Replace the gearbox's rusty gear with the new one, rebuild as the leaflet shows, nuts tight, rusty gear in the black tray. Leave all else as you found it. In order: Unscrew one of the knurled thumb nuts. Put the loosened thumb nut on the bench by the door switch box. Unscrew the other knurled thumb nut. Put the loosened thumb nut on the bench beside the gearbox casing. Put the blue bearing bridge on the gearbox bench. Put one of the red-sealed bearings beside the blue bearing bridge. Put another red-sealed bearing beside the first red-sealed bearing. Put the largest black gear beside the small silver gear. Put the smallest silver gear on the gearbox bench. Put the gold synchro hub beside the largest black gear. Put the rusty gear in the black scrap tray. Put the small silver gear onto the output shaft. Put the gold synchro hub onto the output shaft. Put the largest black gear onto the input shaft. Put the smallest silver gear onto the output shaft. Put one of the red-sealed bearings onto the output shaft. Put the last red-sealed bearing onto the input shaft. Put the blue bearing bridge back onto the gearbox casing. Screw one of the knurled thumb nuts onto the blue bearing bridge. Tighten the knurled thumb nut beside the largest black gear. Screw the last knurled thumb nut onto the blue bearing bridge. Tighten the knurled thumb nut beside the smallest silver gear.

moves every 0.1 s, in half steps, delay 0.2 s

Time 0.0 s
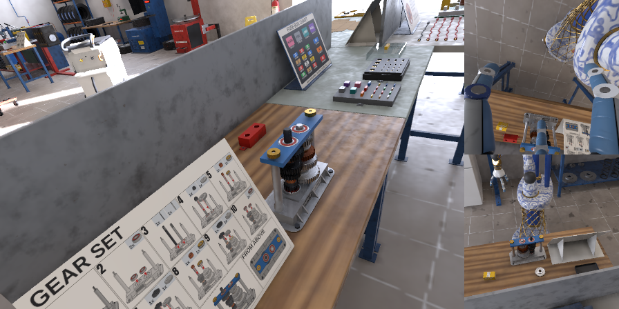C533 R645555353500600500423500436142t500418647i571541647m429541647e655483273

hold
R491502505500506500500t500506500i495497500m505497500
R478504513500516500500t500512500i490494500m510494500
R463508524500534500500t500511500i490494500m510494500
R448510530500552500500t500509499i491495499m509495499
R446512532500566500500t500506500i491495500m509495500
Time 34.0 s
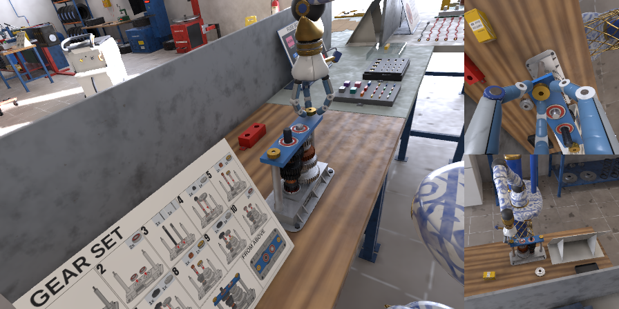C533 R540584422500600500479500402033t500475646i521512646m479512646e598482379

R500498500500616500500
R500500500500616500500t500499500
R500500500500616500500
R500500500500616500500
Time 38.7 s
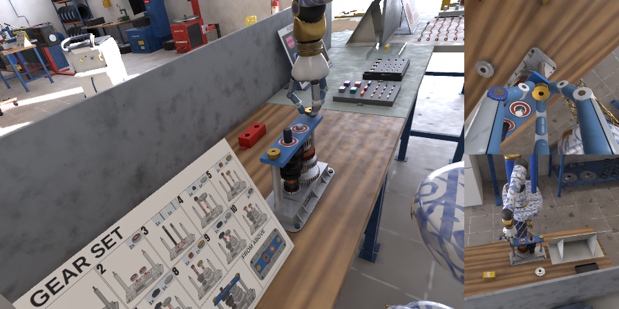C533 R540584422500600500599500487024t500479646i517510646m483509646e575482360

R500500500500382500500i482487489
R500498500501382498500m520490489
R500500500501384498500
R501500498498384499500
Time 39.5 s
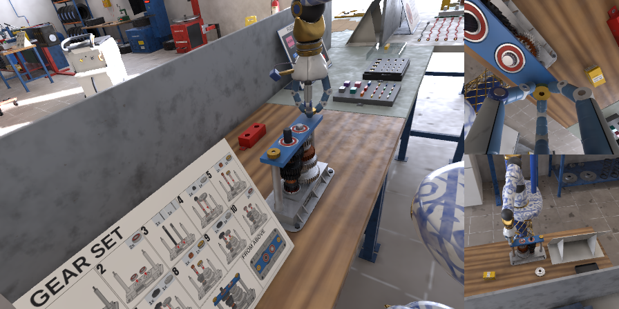C533 R540584422500600500510500599024t500480646i517510646m483510646e583480366

R501500498498382499500
R501500498498382499500
R500500500500384500500t500514493m521490488
R501500498500384500500
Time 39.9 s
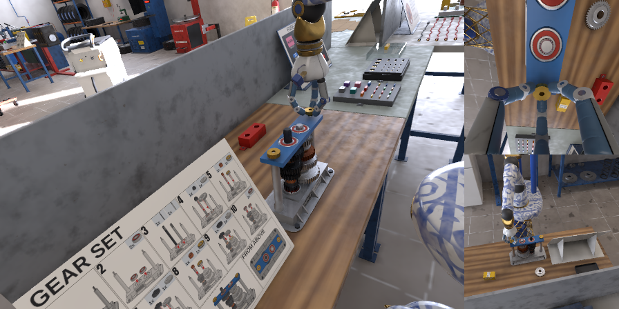C533 R540584422500600500424500565024t500480646i517511646m483510646e587480369

R501500498500384500500
R501500498500384500500
R501500498501386498500
R501500498501384498500
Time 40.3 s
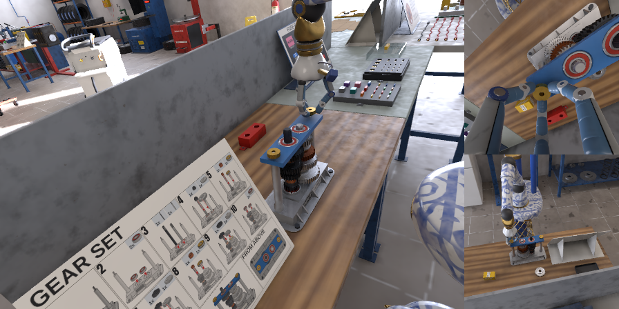C533 R540584422499600500401499486024t500480646i517511646m483511646e590480372

R501500498498382499500
R501500498498384499500
R501500498500382500500
R503500499500384500500e524506521
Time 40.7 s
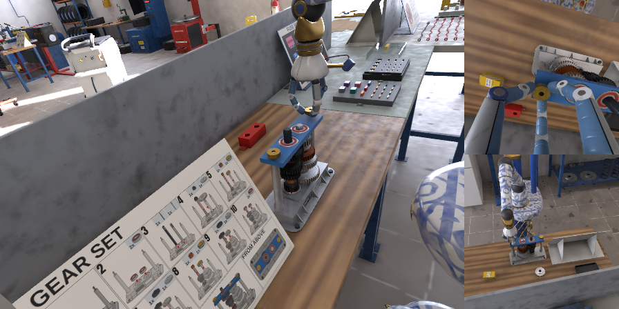C533 R540584422500600500436500423024t500480646i517510646m483510646e594481375

R503500499500384500500i483488490m521492489
R500500500500384500500
R501500498500386500500
R500500500500390500500
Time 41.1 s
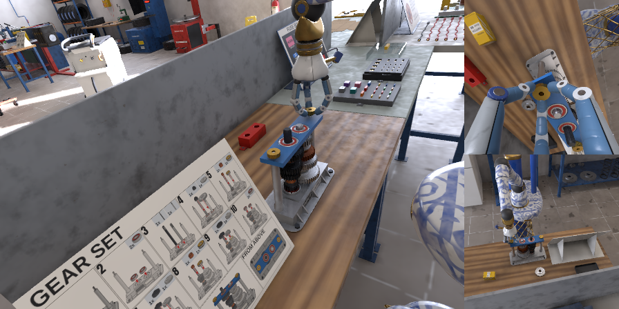C533 R540584422500600500516500401024t500480646i517510646m484510646e598482379

R502502501500414500500i481490489m519490489e521510522
R502502501500444500500e522512525
R500500500500470500500
R500500500
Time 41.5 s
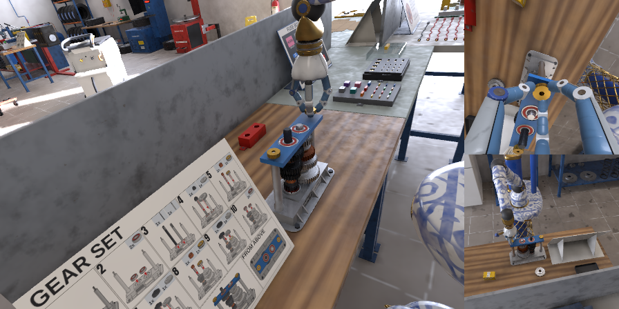C533 R540584422500600500576500435024t500480646i518510646m485511646e603484384

Rt500513494i484491492m517492491
Rt501510496i487493494m514494494
hold
R500496500m514493493e507504505
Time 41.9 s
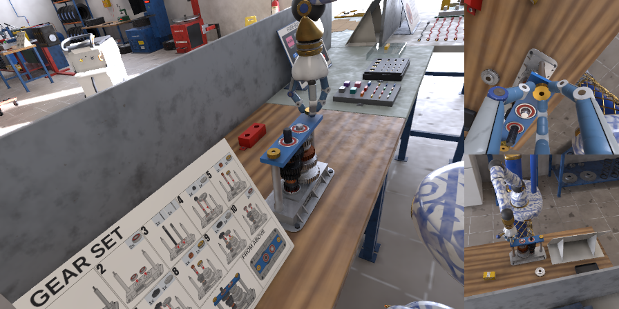C533 R540584422500600500581500442024t500480646i518510646m484511646e603485385

R500492500t501512494i485491492m516492491e510504507
R502488501t501511495i487492493m514493493e511502505
R501488498t501511495e509500504
R500492500
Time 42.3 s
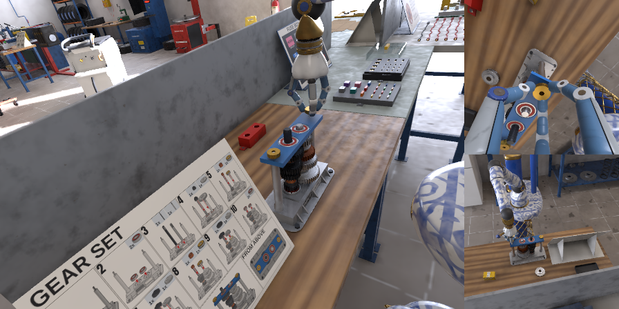C533 R540582422500600500581500442024t500480646i518510646m484511646e605485385

hold
hold
hold
R500484500500502500500t501510496i486493493m513492493e508502501
R499466506500506500500e514502502
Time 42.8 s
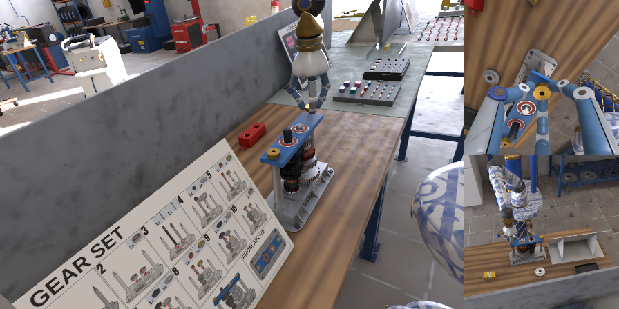C533 R540581422500600500581500442024t500480646i518510646m484511646e605485386

R501442529500522500500e508500501
R499428554500540500500t501511495i485492493m514492493
R496436575500562500500t501513494i483491491m516491491
R495456587500582500500t501515493i482490490m518490490
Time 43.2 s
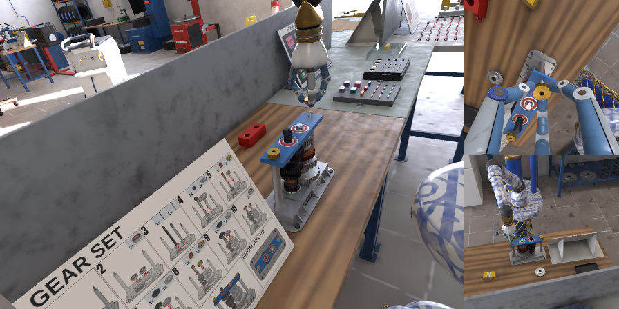C533 R540572425500600500574501433024t500480646i518511646m484511646e607485386

R495494583500596500500t501515493i481489489m519490489
R496528570500602500500t501515493
R498548551501604498500t501515493
R499554537503606499500
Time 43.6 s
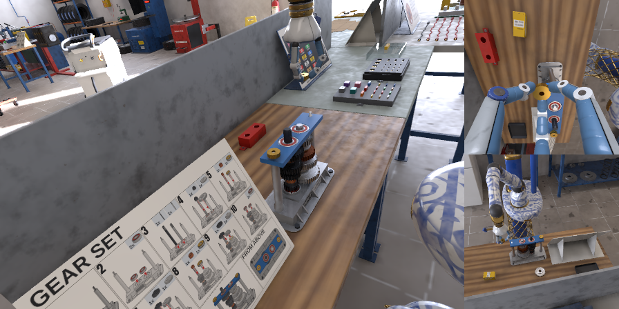C533 R539567442499600499523500403024t500480646i517511646m484511646e600491392

R498556525503606499500
R498556519502604501500
R500556515502604501500
R501552513502604501500
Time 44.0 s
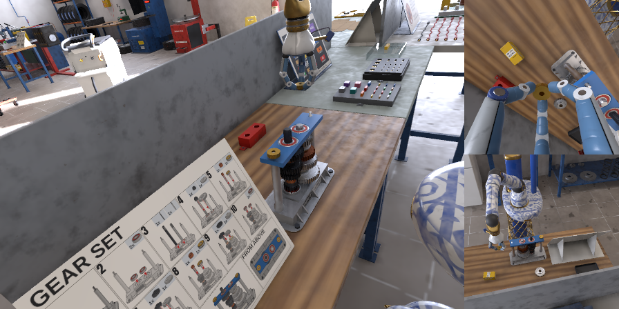C533 R538578450500600500449500414024t500480646i518510646m484511646e594496394

R500552511502604501500
R501556509500604500500
R501560509500604500500
R499564508502606501500
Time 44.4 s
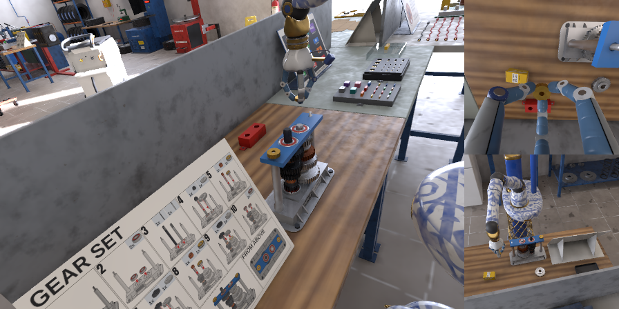C533 R538591453500600500402500483024t500480646i518510646m484511646e588499395

R499572506502604501500
R499582506500602500500t501515493i480490489
R501598507500596500500t501515493
R500610504502586501500t501515493
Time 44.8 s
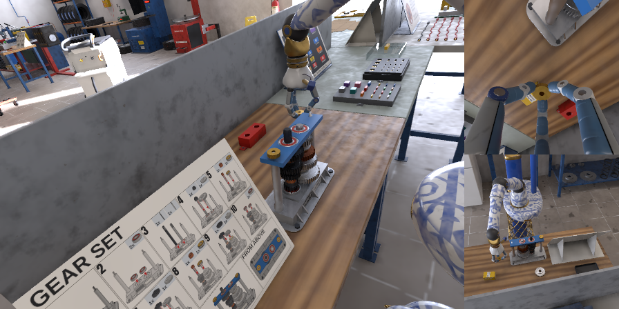C533 R538605454500600500412500548024t500480646i518511646m484511646e581506397

R501602503502564501500t501515493
R500582500502540501500t501515493i481489489
R500556500502518501500t501515493
R500532500502506501500t501515493
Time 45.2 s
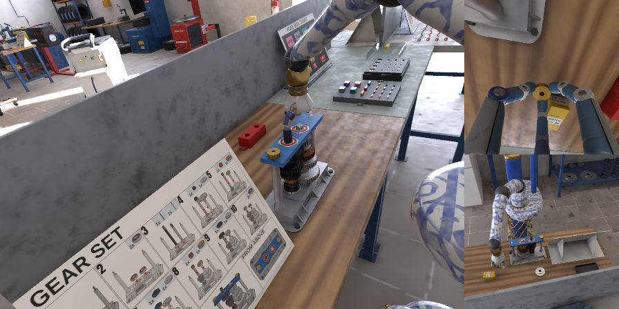C533 R538626455500600499451501587024t500480646i517511646m484511646e575517401

R500514500t501515493
R500504500t501510495i486492493m513493493
Rt501510495
Rt501510495
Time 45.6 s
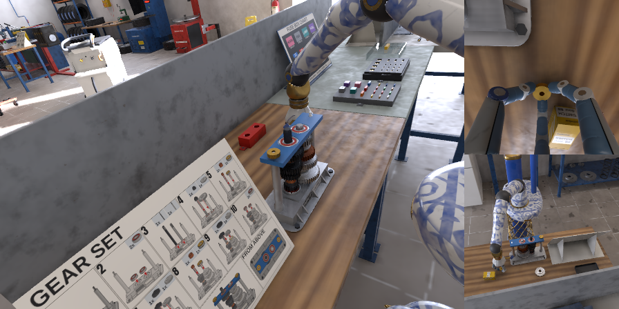C533 R538633455500600500456500590024t500480646i517511646m484511646e574520401

Rt501510496
R500502500
R500506500
R500508500
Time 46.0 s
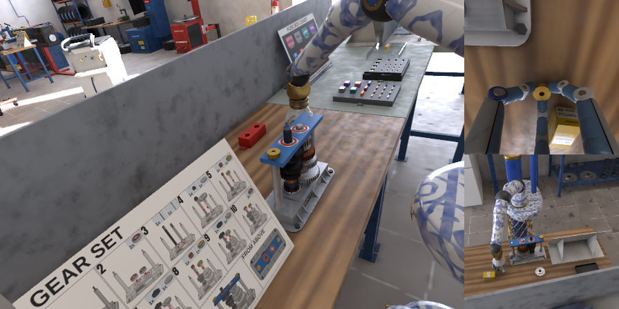C533 R538633455500600500456500590024t500480646i517511646m483511646e574520401

R500510500
R500498500t501511495i485491493m514493493
Rt501512494i484491492m515492492
Rt501512495
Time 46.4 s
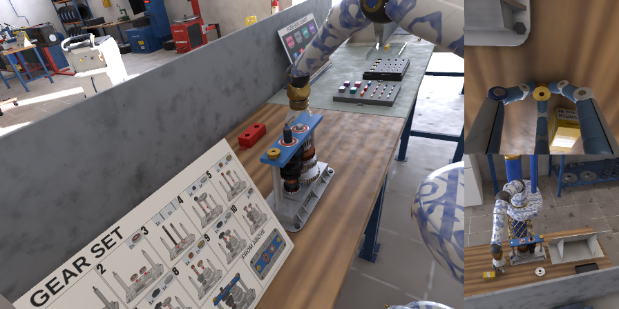C533 R538634455500600500455500590024t500480646i517511646m484511646e574521402

R501500498t501512495
hold
hold
Rt501509496i488493494m512494495
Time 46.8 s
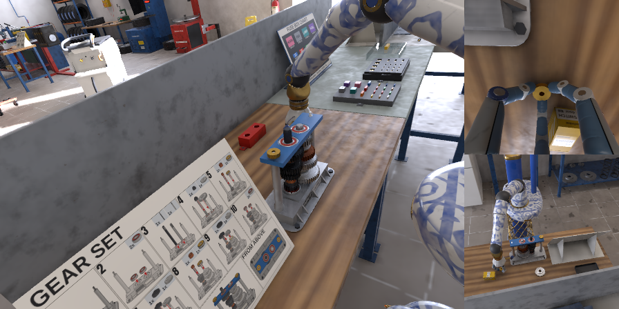C533 R538634455500600500455500590024t500480646i517511646m483511646e574521402

R500498500t500503499i496497499m504498499
R500496500t500499500i501500500m499500500
R500494500t500499500i501501500m499500500
R500484500t500498499i501501499m499501499
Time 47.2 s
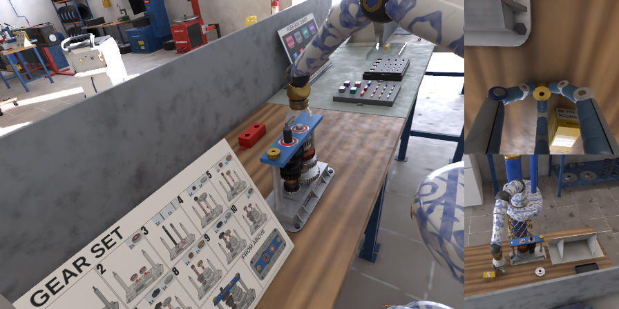C533 R538633455500600500455500590026t500479646i518512647m482511647e574520402

R500468500t500498499i502501499m499501499
R499438497500508500500t500496500i503502500m497502500
R498412495500516500500t500496501i504502501m496502501
R495392487500528500500i503501501m496501501
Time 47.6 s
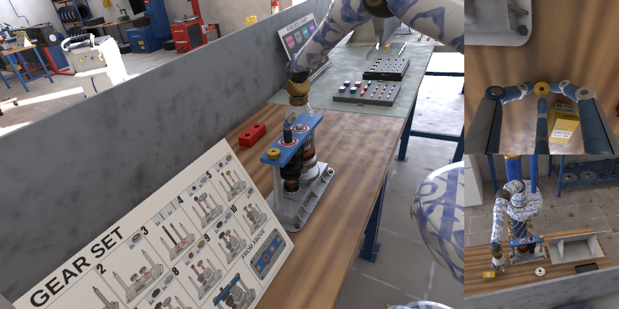C533 R538626455500600500457500590031t500476645i520513646m481512646e575516400

R491384476498542499500
R486384461498560499500t500499500
R481390448498576499500i501500500
R478404440500588500500t500499500
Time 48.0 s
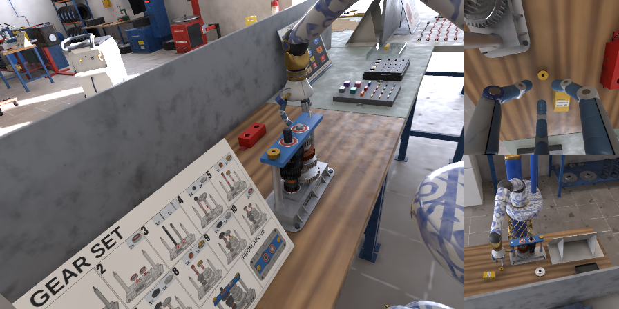C533 R536603450499600501486499599037t500473646i523514647m477513647e575501390

R476418435500596500500
R475432432498600499500
R475444432497598501500
R475454432498596499500
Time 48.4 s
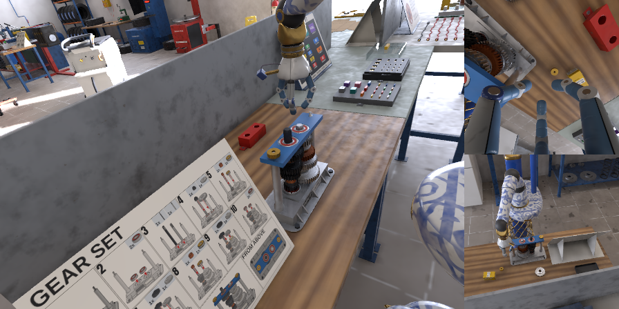C533 R531585437500600501551500586038t500473646i523514647m477513647e574490375

R474460430498598499500
R470464422500600500500
R468468417500598500500
R463470408500596500500
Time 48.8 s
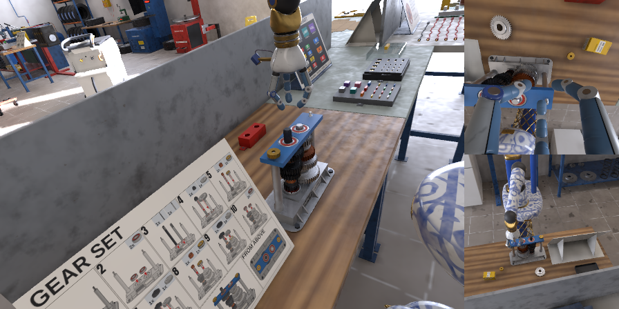C533 R526576421500600501595500531038t500473646i524514647m477513647e573484361

R460474400498592499500
R460480391498580499500
R459486389500564500500
R462492396500546500500
